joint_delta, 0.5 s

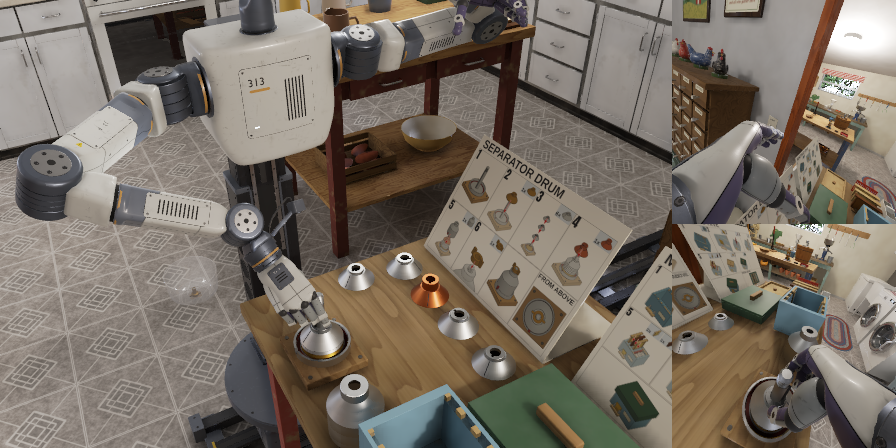R joints 91 49 -118 123 -151 45 -71, 498 -100 114, 0 38 -93, 100 4 2, 29, tips 15 16 125, 15 77 126, 6 43 75, -10 41 65, -21 39 59. L joints 71 91 -10 144 73 -92 116, 390 330 556, 78 -35 -53, -53 -81 -24, 96, tips 15 12 123, 21 -106 124, 4 -106 125, -13 -107 122, -28 -104 102. Torso joints 763. Camera 1282 -403 913, -74 33 -58, 44 90 -5

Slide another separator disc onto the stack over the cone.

R622485504552651501427499t500500500i500500500m500500500l500500500 L498505498499500506500500
